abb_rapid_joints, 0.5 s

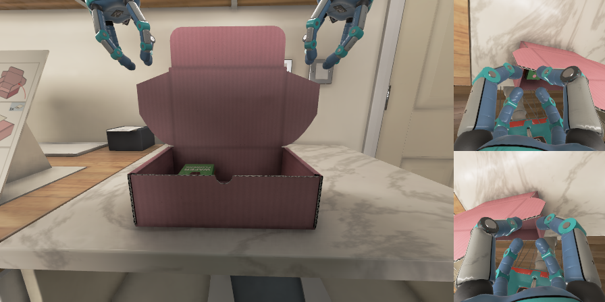R joints 99 44 -58 67 -74 98 18, 549 -134 239, 2 30 -95, -85 -50 -17, 29, tips 0 -22 123, 21 0 123, 0 21 123, -21 0 123. L joints 95 54 -58 76 -72 97 20, 537 196 239, 5 -30 -95, 89 -43 18, 30, tips 0 22 123, 21 0 123, 0 -21 123, -21 0 123. Torso joints 389. Base. Head 4 14. Camera 171 7 161, 97 7 -24, 7 -100 0
T_ROB_R: MoveAbsJ [98.5,43.7,-58.3,66.8,-74.1,98.1,17.5], vmax, fine, tool0;
T_ROB_R: g_MoveTo 29.4;
T_ROB_R: Set_thumb [0.0,-21.7,123.2];
T_ROB_R: Set_index [21.3,0.0,122.9];
T_ROB_R: Set_middle [0.0,21.1,122.8];
T_ROB_R: Set_ring [-21.2,0.0,122.9];
T_ROB_L: MoveAbsJ [95.4,54.4,-58.0,75.8,-72.2,97.2,20.2], vmax, fine, tool0;
T_ROB_L: g_MoveTo 29.6;
T_ROB_L: Set_thumb [0.0,21.8,123.1];
T_ROB_L: Set_index [21.1,0.0,122.7];
T_ROB_L: Set_middle [0.0,-21.3,122.9];
T_ROB_L: Set_ring [-21.4,0.0,122.7];
Set_torso [388.8];
Set_base [0.0,0.0,0.0];
Set_head [3.9,13.9];

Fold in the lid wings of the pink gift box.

T_ROB_R: MoveAbsJ [97.5,42.5,-56.3,63.0,-72.9,99.2,0.2], vmax, fine, tool0;
T_ROB_R: g_MoveTo 29.8;
T_ROB_R: Set_thumb [0.0,-21.9,122.7];
T_ROB_R: Set_index [21.6,0.0,123.0];
T_ROB_R: Set_middle [0.0,21.4,122.9];
T_ROB_R: Set_ring [-21.4,0.0,123.0];
T_ROB_L: MoveAbsJ [93.7,53.4,-55.6,72.6,-70.7,97.9,3.1], vmax, fine, tool0;
T_ROB_L: g_MoveTo 30.3;
T_ROB_L: Set_thumb [0.0,21.9,122.9];
T_ROB_L: Set_index [22.0,0.0,122.5];
T_ROB_L: Set_middle [0.0,-22.1,122.7];
T_ROB_L: Set_ring [-21.7,0.0,122.8];
Set_base [0.1,0.0,0.0];
